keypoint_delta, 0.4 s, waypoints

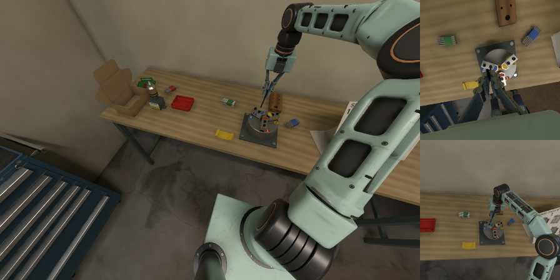R 270 435 556, 0 100 1, 97 0 -25, 5. Base. Camera 1517, 0 84 55, 100 0 0

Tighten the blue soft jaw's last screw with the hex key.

R492489505504500493496500509 B500500500
